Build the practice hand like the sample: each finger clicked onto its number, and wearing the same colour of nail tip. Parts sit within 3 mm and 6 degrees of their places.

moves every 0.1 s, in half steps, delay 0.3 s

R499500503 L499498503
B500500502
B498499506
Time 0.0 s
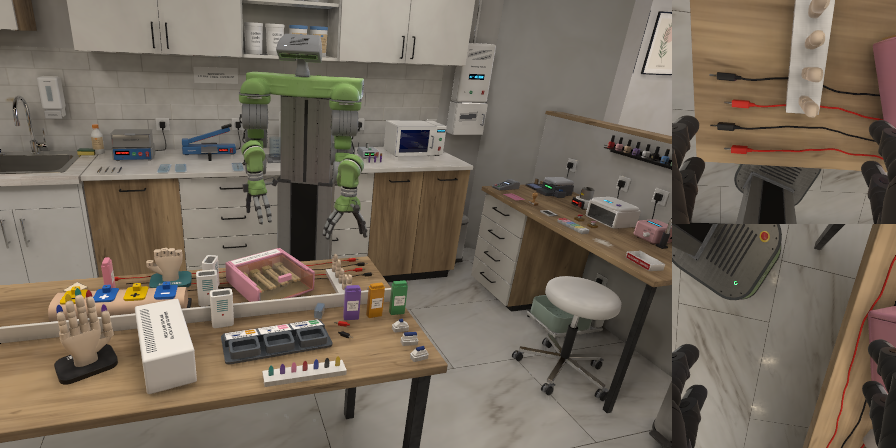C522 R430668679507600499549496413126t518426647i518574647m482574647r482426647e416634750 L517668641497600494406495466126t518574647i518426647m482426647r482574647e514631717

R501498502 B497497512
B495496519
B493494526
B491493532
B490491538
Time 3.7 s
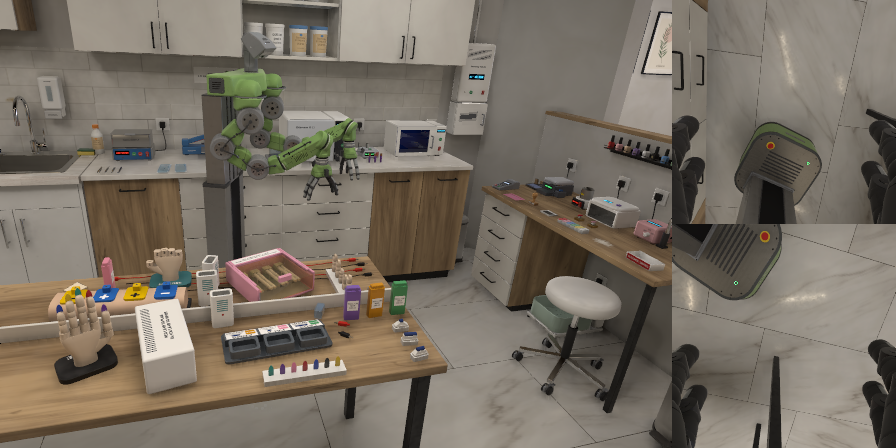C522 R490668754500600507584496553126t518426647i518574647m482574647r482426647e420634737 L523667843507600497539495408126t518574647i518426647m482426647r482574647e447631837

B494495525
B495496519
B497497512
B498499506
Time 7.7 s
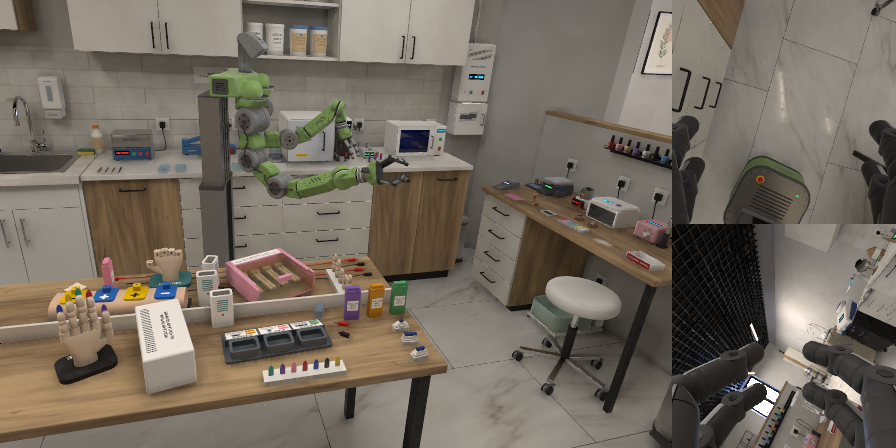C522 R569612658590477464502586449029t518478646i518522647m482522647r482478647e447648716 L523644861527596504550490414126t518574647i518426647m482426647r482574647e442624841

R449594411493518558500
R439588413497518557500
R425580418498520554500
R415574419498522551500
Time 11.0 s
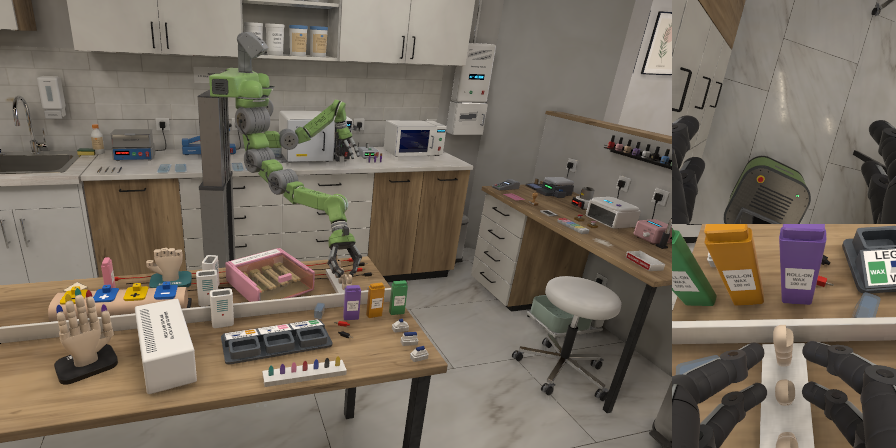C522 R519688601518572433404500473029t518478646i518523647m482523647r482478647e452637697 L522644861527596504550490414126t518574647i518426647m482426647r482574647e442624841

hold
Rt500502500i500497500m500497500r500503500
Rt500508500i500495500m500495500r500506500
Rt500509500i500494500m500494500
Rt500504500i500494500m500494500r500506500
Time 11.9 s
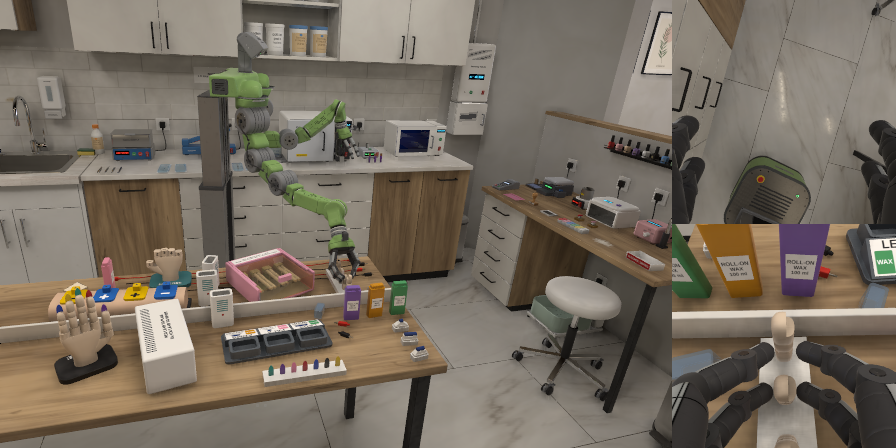C522 R518692601519572433404500473015t518486646i518517647m482517647r482483647e452638697 L522644861527596504550490414126t518574647i518426647m482426647r482574647e442624841

Ri500495498
hold
hold
R499472503
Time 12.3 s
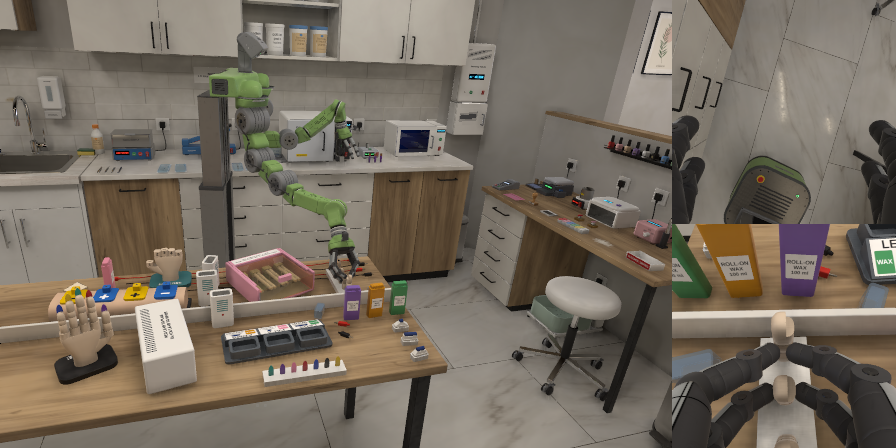C522 R518692601519572433404500473002t518491645i518509644m482515646r482485646e452638697 L522644861527596504550490414126t518574647i518426647m482426647r482574647e442624841

R497440504500498500500
R498404505500496500500
R495388512500490500500
R497400540500464500500
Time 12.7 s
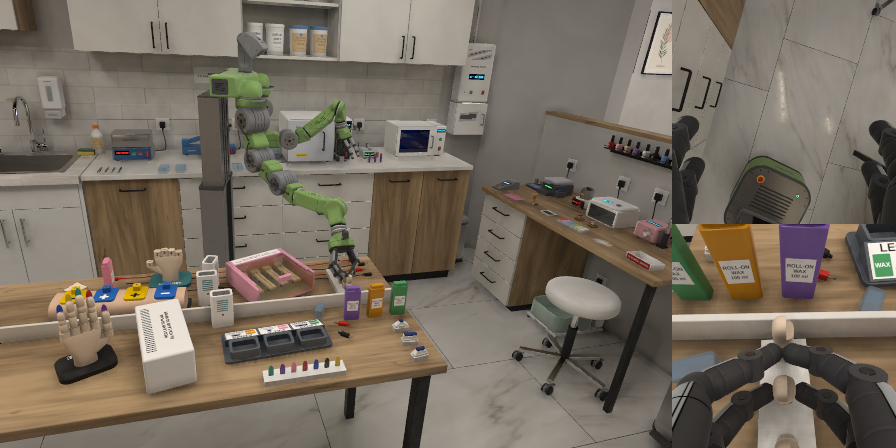C522 R519688601519572433404500473000t518492644i518507643m482515646r482485646e452638697 L522644861527596504550490414126t518574647i518426647m482426647r482574647e442624841

R495430574500436500500
R495456594500418500500
R498466597502412499500
R501474598502410499500
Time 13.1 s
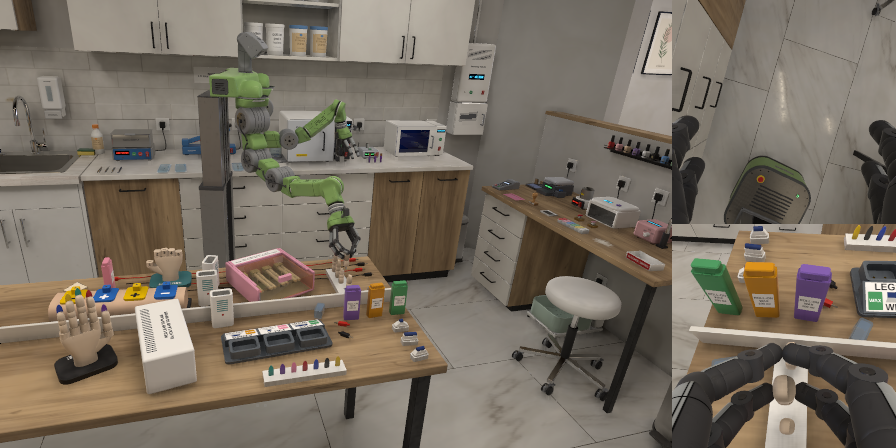C522 R519669607530572438410500456000t518492644i518507643m482515646r482485646e448635700 L522644861526596504550490414126t518574647i518426647m482426647r482574647e442624841

R503476597502410499500
R503478597500408500500
R503478597502408499500
R501478598502410499500
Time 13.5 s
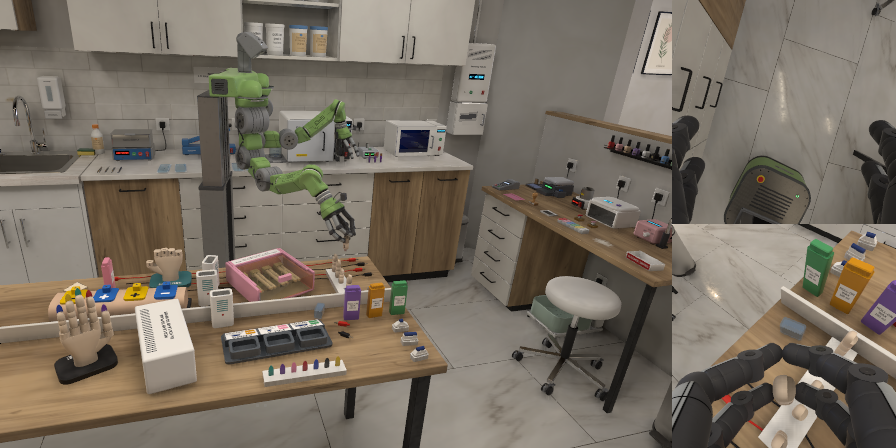C522 R519662628560572466451500413000t518492644i518507643m482515646r482485646e436638707 L522644861527596504550490414126t518574647i518426647m482426647r482574647e442624841

R503476597502410499500
R502476595503408501500
R503474592503410501500e539460463
R500478584502418499500
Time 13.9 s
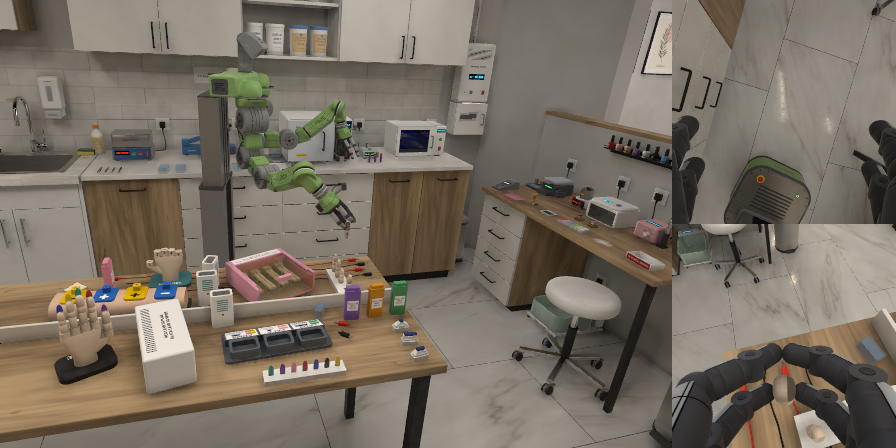C522 R521658648569572507511499401000t518492644i518507643m482515646r482485646e435635705 L522644861527596504550490414126t518574647i518426647m482426647r482574647e442624841

R500482575502426499500
R500484559501442502500
R500488541501460502500
R499492523502480499500
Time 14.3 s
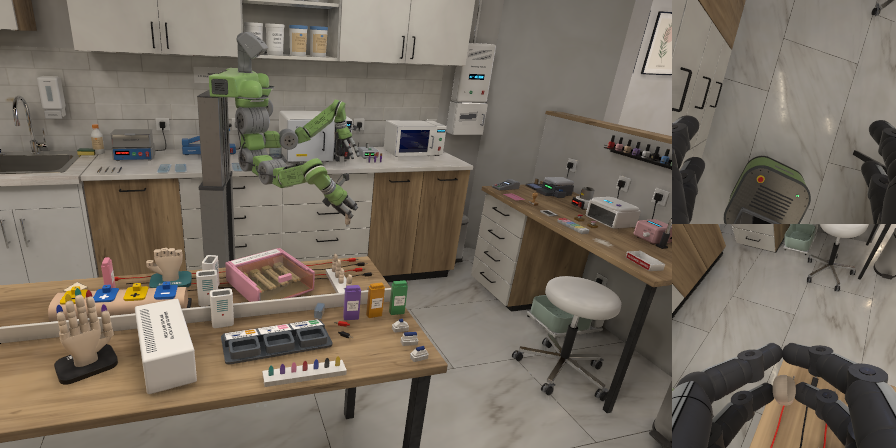C522 R521654667553572545565499424000t518492644i518507643m482515646r482485646e441628699 L522644861527596504550490414126t518574647i518426647m482426647r482574647e442624841

R497496511502492499500
hold
hold
hold
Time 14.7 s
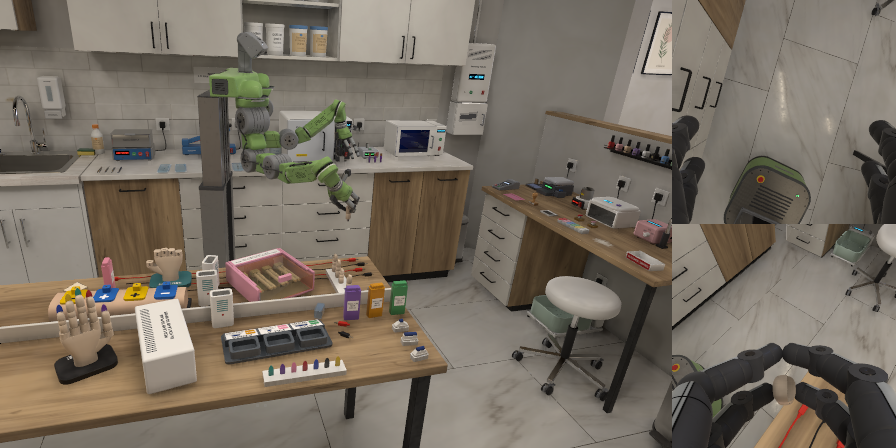C522 R521652675541572556581500442000t518492644i518507643m482515646r482485646e446621697 L522644861527596504550490414126t518574647i518426647m482426647r482574647e442624841

R498498501
B496498494
B489496483
B480493470
B472491458
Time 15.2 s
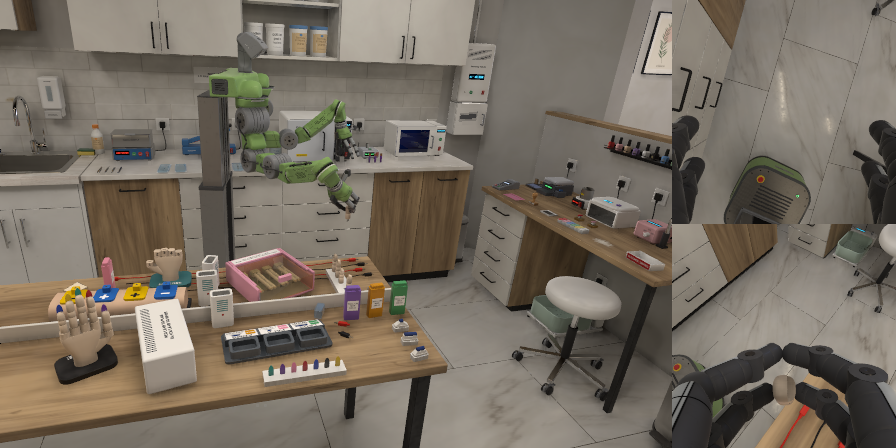C522 R521652675540572557582500442000t518492644i518507643m482515646r482485646e446621697 L522644861527596504550490414126t518574647i518426647m482426647r482574647e442624841

B464488447
B458486438
B453485430
B450485424
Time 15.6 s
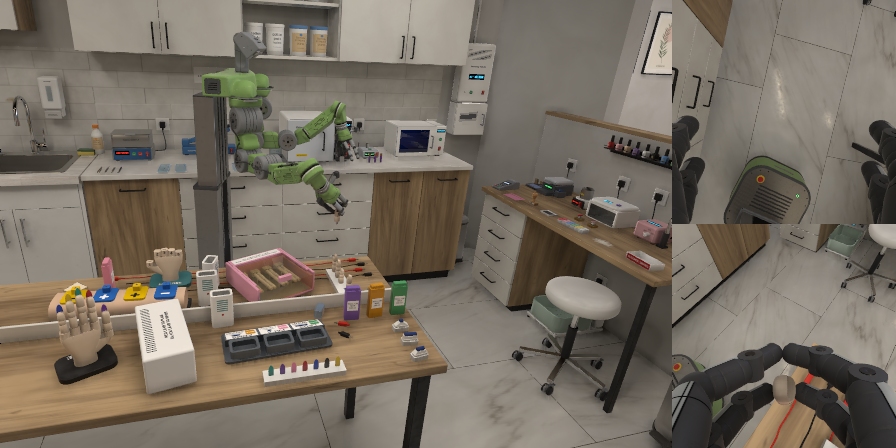C522 R506652663544572553577500436000t518492644i518507643m482515646r482485646e432621690 L522645849526596502544490411126t518574647i518426647m482426647r482574647e439624835

B447484420
B446484418
B445484418
B447485421
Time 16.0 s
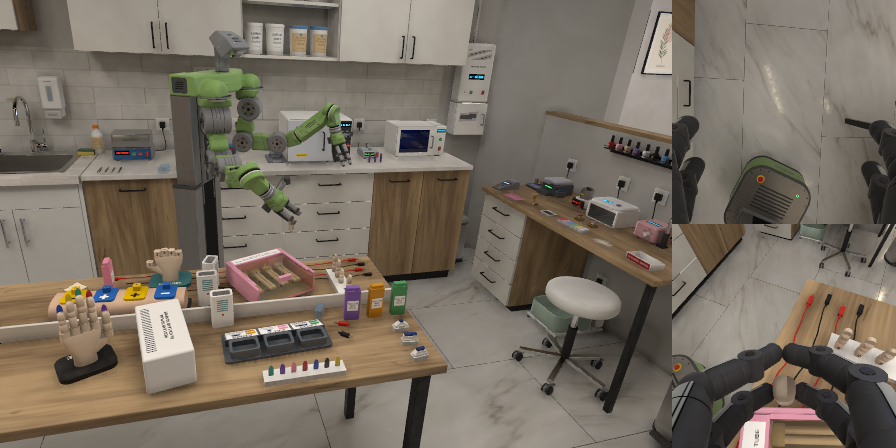C522 R462652636554572544563500423000t518492644i518507643m482515646r482485646e396621677 L513644815527596497526490404126t518574647i518426647m482426647r482574647e430624818

B450485426
B455486432
B461487440
B467489450
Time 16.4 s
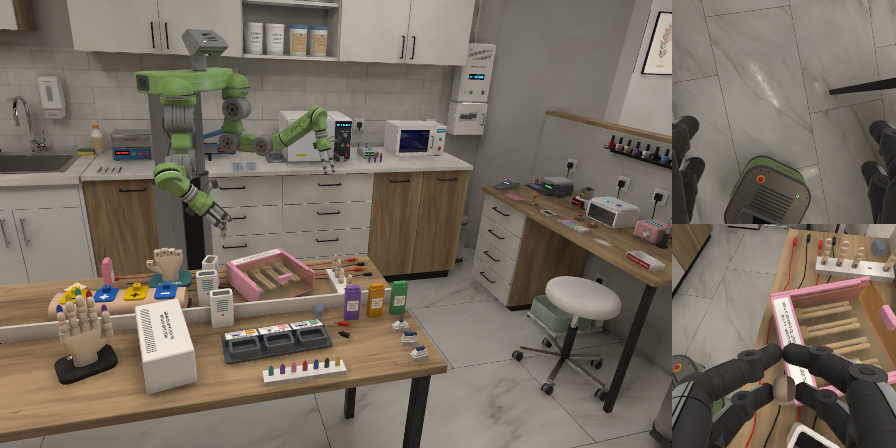C522 R404652616563572531544500410000t518492644i518507643m482515646r482485646e349621672 L495644779525596491503490401126t518574647i518426647m482426647r482574647e415624801

B475491461
B482494473
L504500503 B491497486
hold
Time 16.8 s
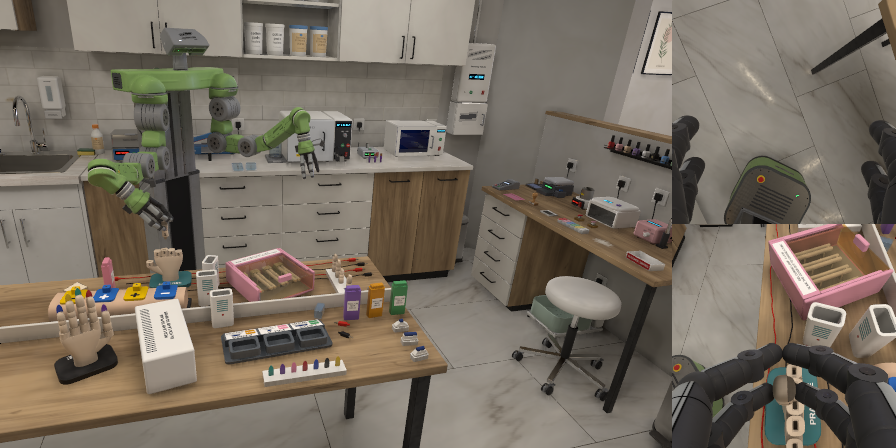C522 R358652611567571519527500404000t518492644i518507643m482515646r482485646e314621675 L476644755523596487485490402126t518574647i518426647m482426647r482574647e402624791

R505498502
hold
hold
hold
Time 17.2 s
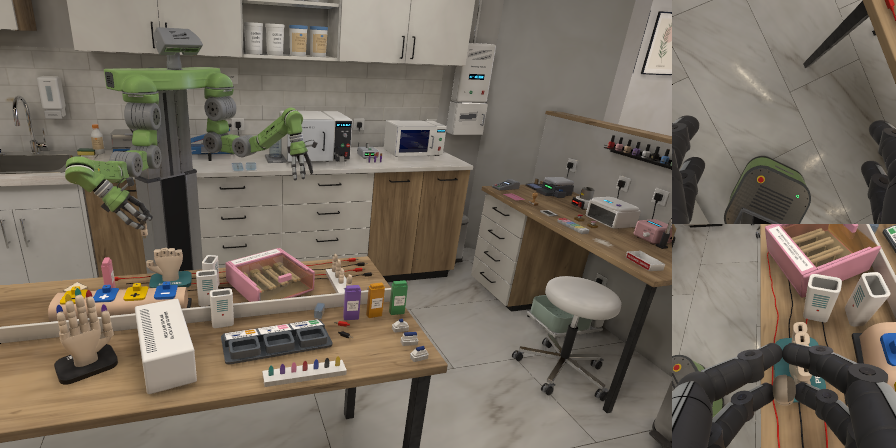C522 R344652611568571515522500402000t518492644i518507643m482515646r482485646e304621678 L470644749523596485480490403126t518574647i518426647m482426647r482574647e398624788

hold
hold
hold
hold
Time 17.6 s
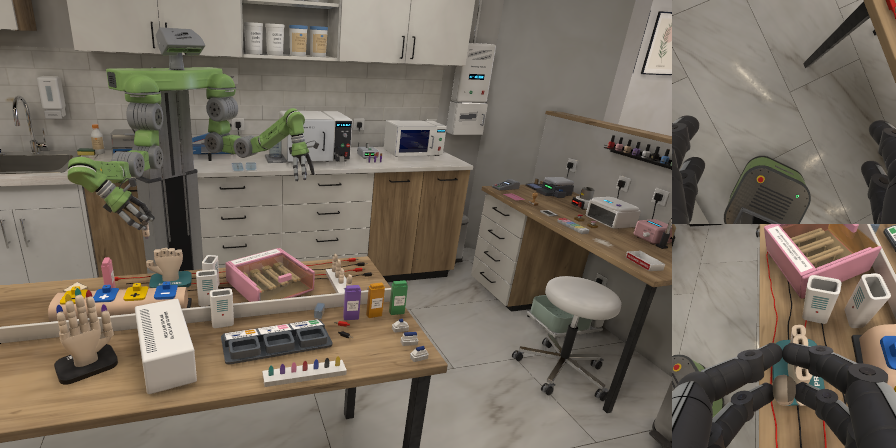C522 R345652611568572516522500402000t518492644i518507643m482515646r482485646e304621677 L471644749522596485480490403126t518574647i518426647m482426647r482574647e398624788

hold
hold
hold
hold
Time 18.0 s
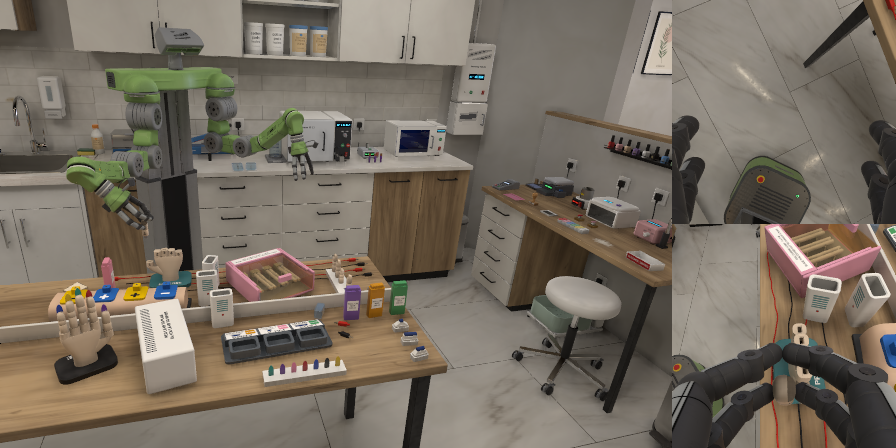C522 R345652611568572515522500402000t518492644i518507643m482515646r482485646e304621677 L471644749522596485480490403126t518574647i518426647m482426647r482574647e398624788

hold
R499498503
hold
R503500496
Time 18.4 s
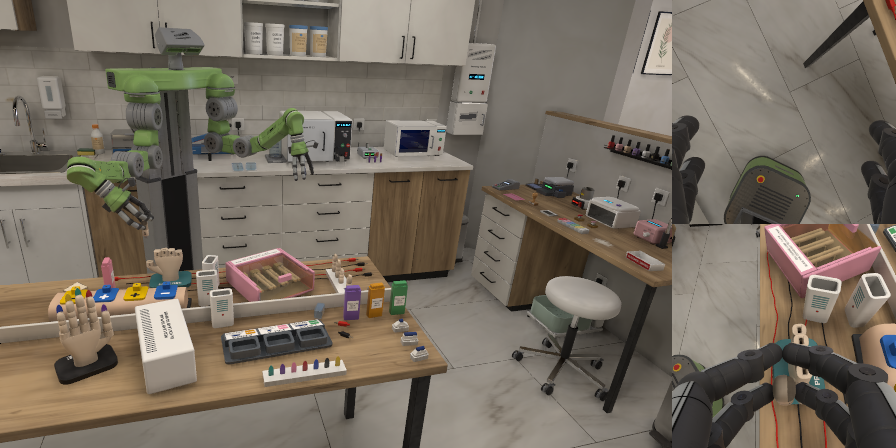C522 R345652611568572515522500402000t518492644i518507643m482515646r482485646e304621677 L470644749522596485480490403126t518574647i518426647m482426647r482574647e398624788

R511508483500498500500
R517516473500494500500
R517522473
R514518479498496501500
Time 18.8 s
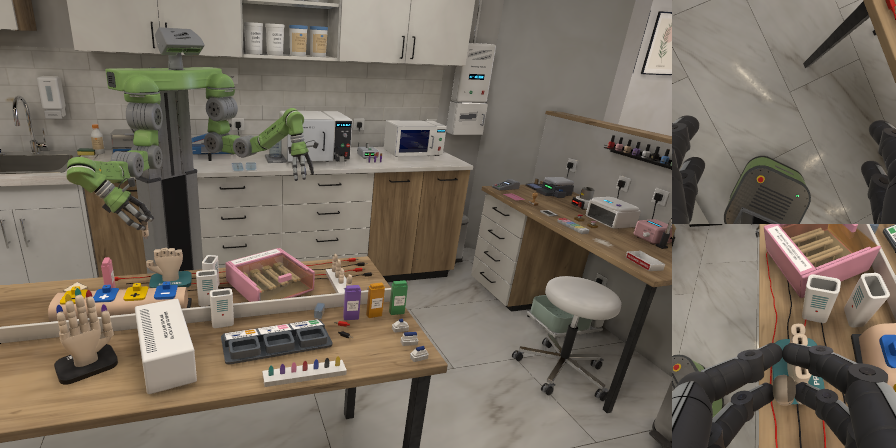C522 R345652610568572516522500402000t518492644i518507643m482515646r482485646e304621677 L471644749522596485480490403126t518574647i518426647m482426647r482574647e398624788

R507510492
hold
hold
hold
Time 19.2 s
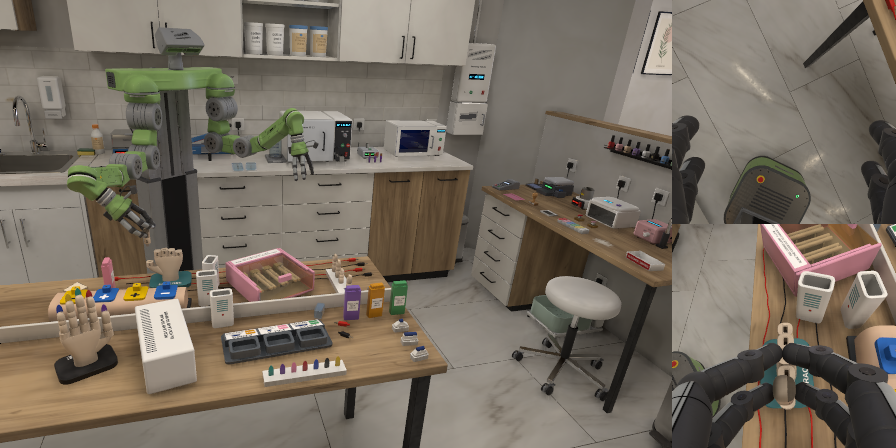C522 R349657604567572518526500403000t518492644i518507643m482515646r482485646e306621670 L471644749522596485480490403126t518574647i518426647m482426647r482574647e398624788

hold
hold
R498498501
hold
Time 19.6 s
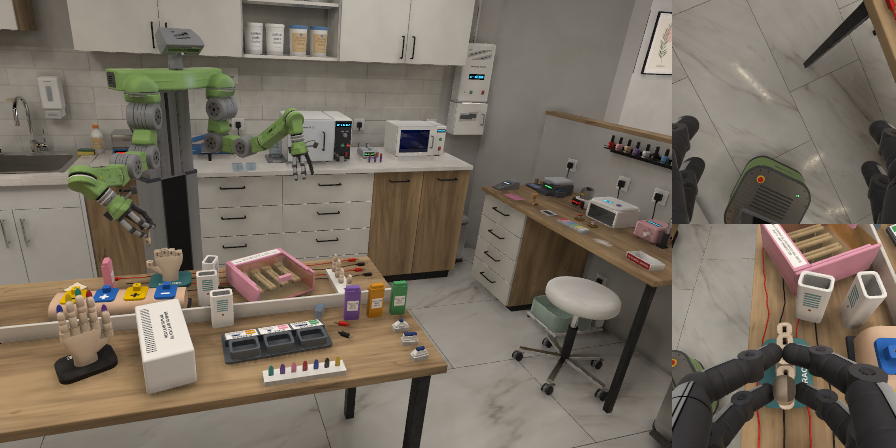C522 R349657605567572518526500403000t518492644i518507643m482515646r482485646e306621670 L470644749523596485480490403126t518574647i518426647m482426647r482574647e397624788

R497498504
hold
hold
R499516503
